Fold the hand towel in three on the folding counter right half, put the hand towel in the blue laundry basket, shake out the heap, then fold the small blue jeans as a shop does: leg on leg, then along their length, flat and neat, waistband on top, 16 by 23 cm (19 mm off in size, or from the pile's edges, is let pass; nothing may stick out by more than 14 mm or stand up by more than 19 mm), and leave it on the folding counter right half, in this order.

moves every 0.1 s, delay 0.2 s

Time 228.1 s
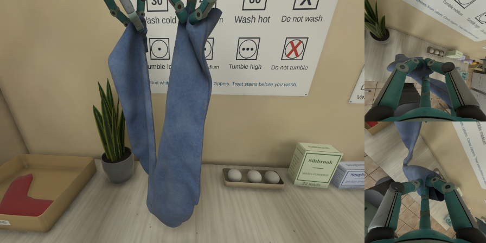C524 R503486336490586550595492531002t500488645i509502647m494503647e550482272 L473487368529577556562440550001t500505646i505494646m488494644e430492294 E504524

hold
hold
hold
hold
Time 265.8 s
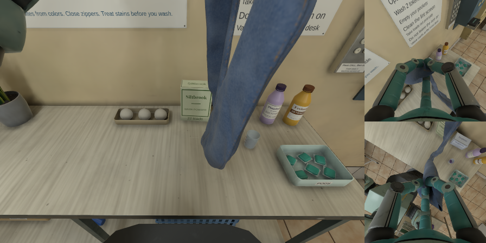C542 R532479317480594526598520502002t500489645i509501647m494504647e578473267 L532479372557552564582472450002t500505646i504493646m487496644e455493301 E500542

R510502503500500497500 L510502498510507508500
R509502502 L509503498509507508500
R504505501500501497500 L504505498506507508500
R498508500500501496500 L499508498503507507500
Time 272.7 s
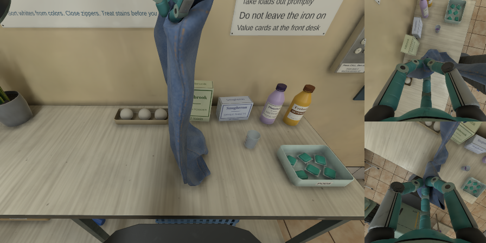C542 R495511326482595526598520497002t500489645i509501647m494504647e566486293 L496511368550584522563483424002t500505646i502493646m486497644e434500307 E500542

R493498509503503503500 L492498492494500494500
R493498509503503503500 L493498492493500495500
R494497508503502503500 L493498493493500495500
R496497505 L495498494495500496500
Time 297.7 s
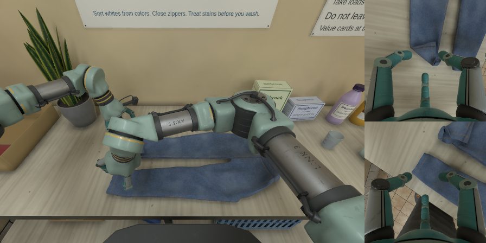C542 R452618322468593519595532503062t500461646i534520646m466520646e540560323 L445618368530595498560480422062t500539646i534480646m466480646e392555308 E500542

R539481503495500492500 L498481502503494507500
R539481503495500492500 L497481502503494507500
R537481503496500493500 L498481502503494506500
R528486502497500495500 L498486501
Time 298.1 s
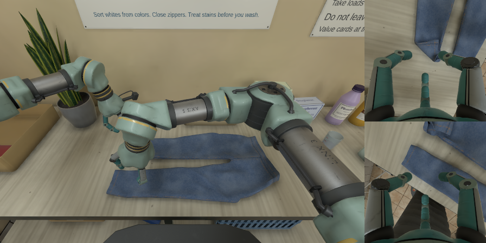C542 R464613323476596514597524502062t500461646i534520646m466520646e547555324 L444613369523597503566486426062t500539646i534480646m466480646e392551308 E500542

L500491500502498502500
hold
hold
hold
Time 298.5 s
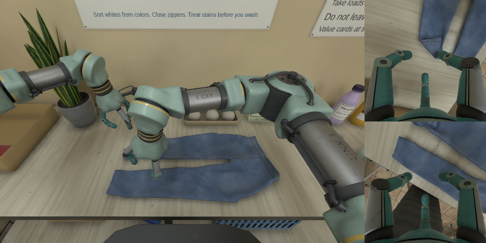C542 R473609324482598510598518501062t500461646i534520646m466520646e554549324 L442609370518598507570492429062t500539646i534480646m466480646e392547308 E500542

hold
R517498498499507499500
R533498497498515499500
R546498497497521499500
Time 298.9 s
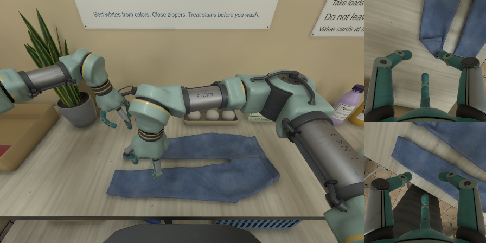C542 R474608324483598510598517501062t500461646i534520646m466520646e554549324 L442608370518598507570492429062t500539646i534480646m466480646e392547307 E500542

R551498496497523499500
R552498496497523499500
R551497496497523499500
R551497496497523499500
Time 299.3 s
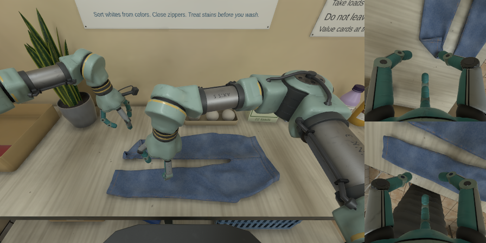C542 R485608323485598511597516482062t500461646i534520646m466520646e564549324 L443608370518598507570492429062t500539646i534480646m466480646e392547307 E500542

R551497496497524499500
R551497496497524499500
R552498497496524499500
R552498497496523499500e543508483
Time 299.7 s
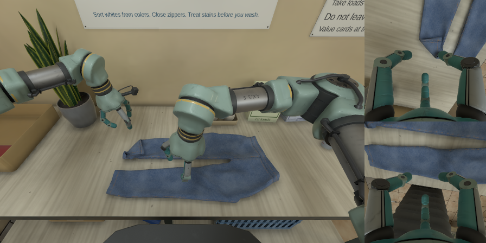C542 R501608322489599511589515458062t500461646i534520646m466520646e578550321 L442608370518598507570492429062t500539646i534480646m466480646e392547307 E500542

R552498496496523499500e544507481 Le504505503
R551497496497523499500
R551498496497523499500
R551497497497524499500
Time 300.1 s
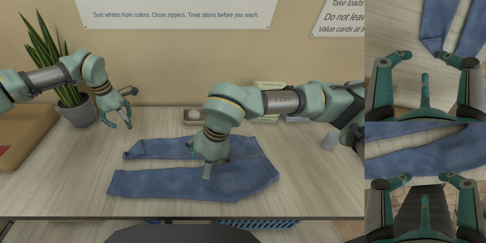C542 R518607322492599509575512435062t500461646i534520646m466520646e592551316 L442608370518598507570492429062t500539646i534480646m466480646e391547307 E500542

R551497497497524499500
R551498496496524499500
R551498496496523499500
R550498496496523498500
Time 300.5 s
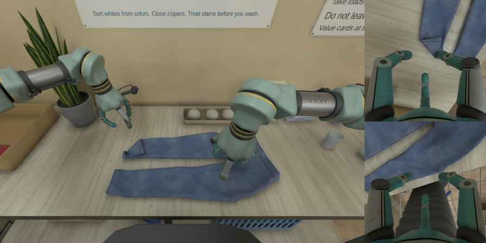C542 R534606321495600508556509418062t500461646i534520646m466520646e606551307 L442607370518598507570492429062t500539646i534480646m466480646e391547307 E500542

R551497497497523498500
R550497497497523498500
R551497497497523499500
R551498496497524499500
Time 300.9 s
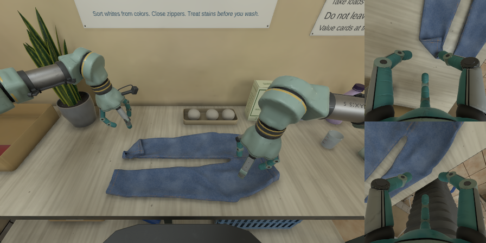C542 R550606320498600504533505406062t500461646i534520646m466520646e618552297 L442607370518598507570492429062t500539646i534480646m466480646e391547308 E500542

R548498496497523499500
R535498497498516499500
hold
hold
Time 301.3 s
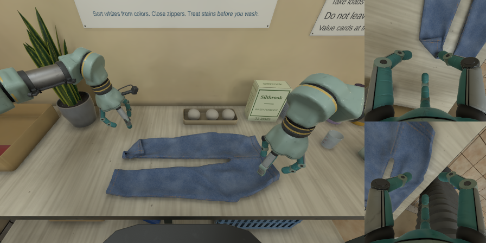C542 R566605319499600501508501400062t500461646i534520646m466520646e628552285 L442607370518598507570492429062t500539646i534480646m466480646e391547308 E500542

hold
hold
hold
hold
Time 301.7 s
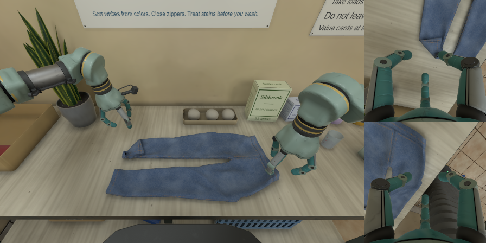C542 R571605319500600500500500400062t500461646i534520646m466520646e630552281 L442607370518598507570493429062t500539646i534480646m466480646e391547308 E500542

hold
R499499499500501500500
R498499499
hold
R499498499500500500500
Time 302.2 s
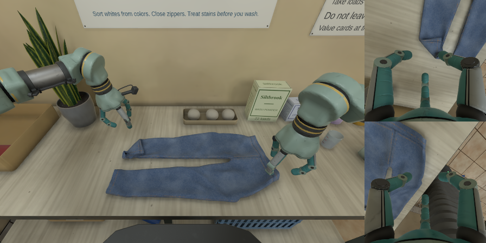C542 R571605319500600500500500400062t500461646i534520646m466520646e630552282 L442607370518598507570493429062t500539646i534480646m466480646e391548308 E500542

hold
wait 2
L503511496500497505500t500509500i508495500m492496500
L506524493501494510500t500518500i515491500m485491500
L509535490502492513500t500518500i515491500m484491500
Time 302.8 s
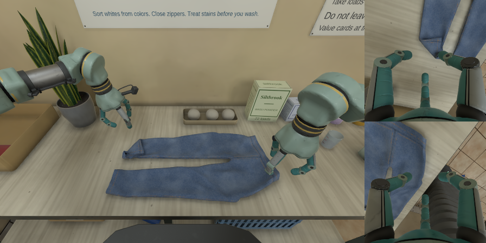C542 R571605319500600500500500400062t500461646i534520646m466520646e630552282 L442607370518598507570493429062t500539646i534480646m466480646e391547308 E500542

L510538490502491514500m489494500
L510538490503491515500
L510538490503491515500
R499499498 L510538489503491515500
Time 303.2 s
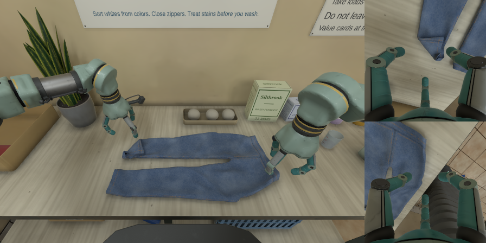C542 R571605319500600500500500400062t500461646i534520646m466520646e630552282 L444617368506599509575502434097t500557646i548472647m451472647e394550310 E500542

L509537490503491514500
L506530493502493510500
L502523496
L499515498
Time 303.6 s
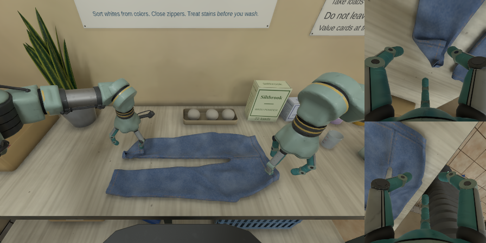C542 R571605319500600500500500400062t500461646i534520646m466520646e630552282 L447629366488599512580516443099t500558646i550471647m450471647e401554314 E500542

L498513499
L498512500
L497511501
L493507503
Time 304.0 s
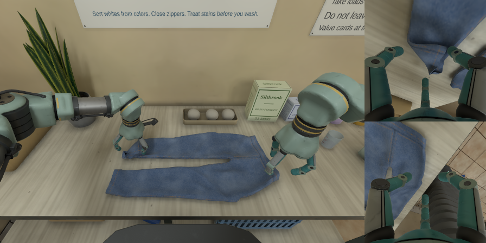C542 R570605319500600500500500400062t500461646i534520646m466520646e630552282 L447636365483598512581521446099t500558646i550471647m450471647e404557316 E500542

L489504505
L486501507
L484499508
L484499509
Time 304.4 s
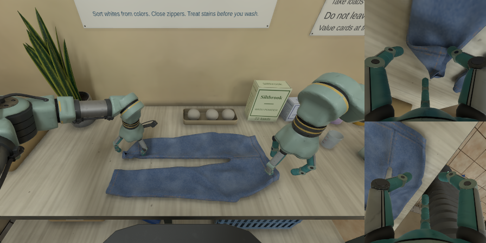C542 R571605319500600500500500400062t500461646i534520646m466520646e630552282 L445639366483598512581521446099t500558646i550471647m450471647e404559316 E500542

L483499509
L484499509
L484499509
L484498509
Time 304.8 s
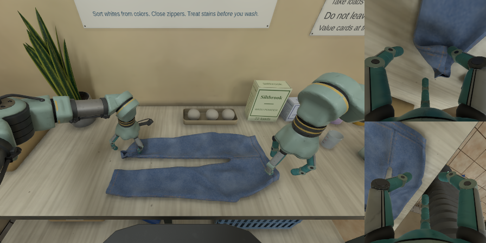C542 R571605319500600500500500400062t500461646i534520646m466520646e630552282 L441639369483598512581521446100t500558646i550471647m450471647e403559315 E500542

L484498509
L484498509
L484498509
L484499509
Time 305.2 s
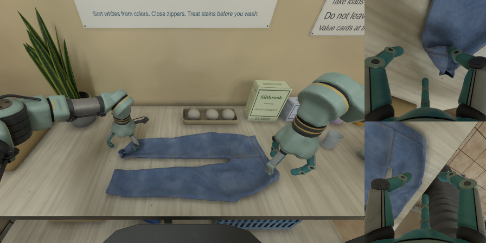C542 R571605319500600500500500400062t500461646i534520646m466520646e630552282 L436639372483598512581521446100t500558646i550471647m450471647e402559314 E500542

L484499509
L484499508
L484499509
L484498509
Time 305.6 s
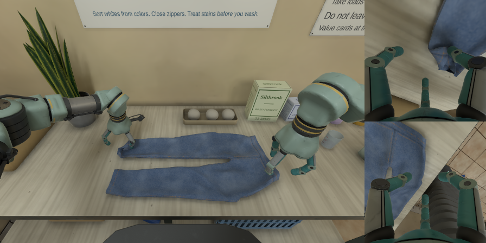C542 R571605319500600500500500400062t500461646i534520646m466520646e630552282 L431639375483598512581521446100t500558646i550471647m450471647e401559314 E500542

L484498509
L484498509
L484498508
L484496508
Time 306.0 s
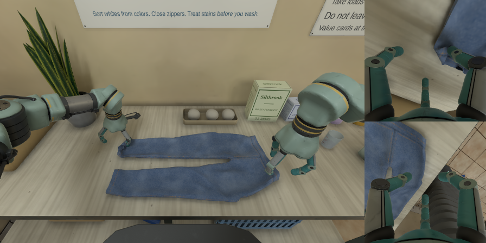C542 R571605319500600500500500400062t500461646i534520646m466520646e630552282 L426639379483598512581521446100t500558646i550471647m450471647e401560314 E500542

L485493508
L486491508
L486489508
L486489508
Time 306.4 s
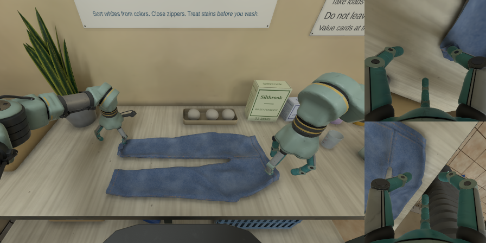C542 R571605319500600500500500400062t500461646i534520646m466520646e630552282 L421639382483598512581521446100t500558646i550471647m450471647e401560314 E500542

L486488507
L489484505
L492479504
L494474502
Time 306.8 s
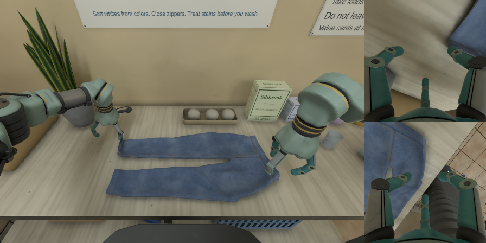C542 R571605319500600500500500400062t500461646i534520646m466520646e630552282 L417636385483598512581521446100t500558646i550471647m450471647e401559314 E500542

L495472502
L495471501
L495473501
L496480500
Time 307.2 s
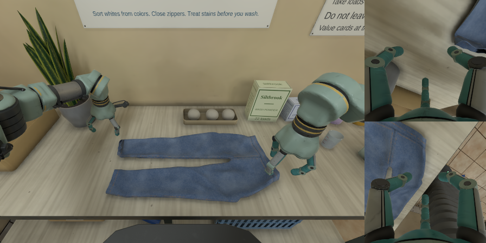C542 R571605319500600500500500400062t500461646i534520646m466520646e630552282 L414629386483598512581521446100t500558646i550471647m450471647e401555314 E500542

hold
L499495499
hold
hold
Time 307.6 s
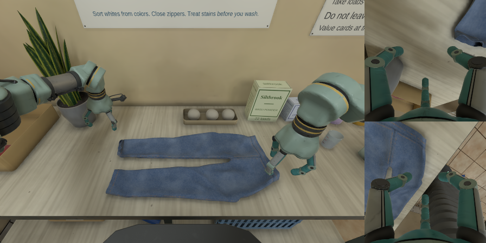C542 R571605319500600500500500400062t500461646i534520646m466520646e630552282 L413622387483598512581521446100t500558646i550471647m450471647e400551314 E500542

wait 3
L499499498
hold
hold
R498502499500499500500t500504500i496498500m504498500 L503500488500493499500t500489500i493504500m507504500
R497505498500498500500 L507500479501485498500t500486500i490506500m510506500
R495508498500497500500t500504500 L510501471501478497500t500487500i490506500m510506500
R495509497500497500500t500504500i497498500m503498500 L511500469501476497500t500489500i490506500m510506500
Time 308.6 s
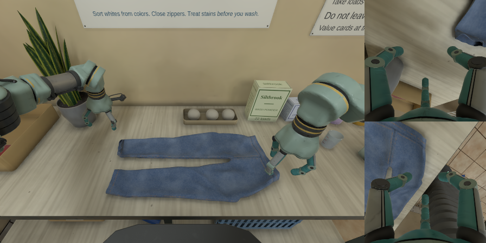C542 R571605319500600500500500400061t500461646i534520646m467519646e630552282 L413622386483598512582521447097t500557646i549472647m451472647e400551313 E500542

R495509497500497500500t500504500i497498500m503498500 L511501468501475497500t500489500i490506500m511506500
R495509498500497500500t500507499i491495498m509495498 L511500468501475497500t500489500i490506500m511506500
R495509498500497500500t500502500i498499500m502499500 L511501468502475497500t500499500i496502500m504502500e486507491
R495509498500497500500t500507498i491495497m509495497 L511501468502475497500t500492498i489506497m511506497
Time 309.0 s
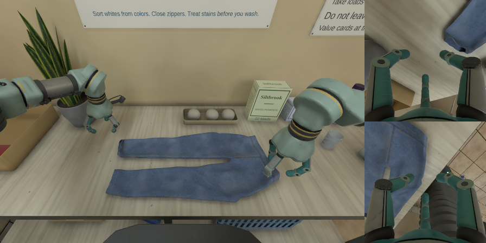C542 R569608318500600500503500400051t500467646i529517646m471517646e630553283 L416623377483598509593519469067t500540646i537479647m463479647e395550310 E500542

R495509498500497500500t500498501i502501502m497501502 L511501468501475496500t500497500i497502500m503502500
R494509498501497500500 L511501468501475496500t500493499i492505498m509505498
R494509498500497500500i505502502m495503502 L512501468501475496500t500483495i480512492m521512492
R495509497500497500500 L512501468501475497500t500497500i495503499m505503499
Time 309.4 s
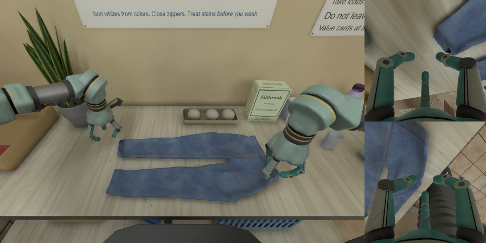C542 R568612318500600500506500400037t500472645i523513645m477513645e629555284 L420623368485599507599516496047t500532645i527484645m473484645e389552306 E500542

R495509498500496500500 L512501469501475497500t500504502i505497502m495497502
R495509498 L511501469501475497500i512493505
R495509498501497500500 L511501468501475496500m491495503
R495509497500497500500 L511501468501475496500
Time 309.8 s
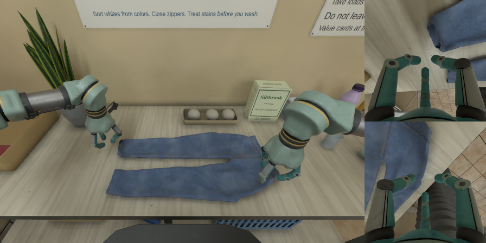C542 R566615318500600500510500400047t500469647i527515647m473516647e628557285 L424624358487599504597512523030t500526645i519489644m482489644e385553303 E500542

R495509497500497500500 L511501468501475496500
R495509498500496500500 L511501468501475497500
R495509498 L511501468501475497500
R495509498500497500500 L512501468501475497500
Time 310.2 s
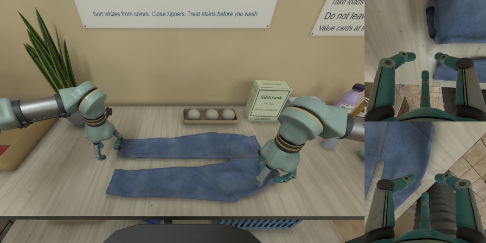C542 R565618317500600500513500401047t500469647i527515647m472516647e627558286 L428625348490599502587507549046t500531647i527485646m473485647e381556300 E500542

R495509497500497500500 L511501469501475497500
R495509498500497500500 L512501469501475497500
R495509498500496500500 L511501468501475496500
R495509498 L511501468502475496500
